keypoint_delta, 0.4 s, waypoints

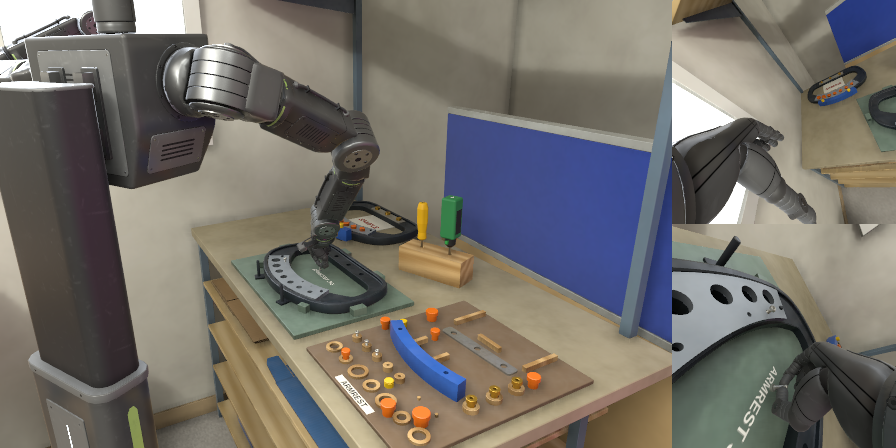R -50 583 1304, 23 97 12, -46 0 89, 0, tips 14 32 90, 16 44 91, 5 37 56, -8 35 49, -18 34 45. L -523 121 1420, 1 100 0, -54 1 -84, 81, tips 13 10 103, 18 -89 104, 3 -90 105, -11 -90 102, -24 -88 86. Base. Camera 609, -1 33 94, 100 2 0

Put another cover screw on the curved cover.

R502499497458507473454507481t500504498i501497498m500500500r500500500l500500500 L500500500 B500500500
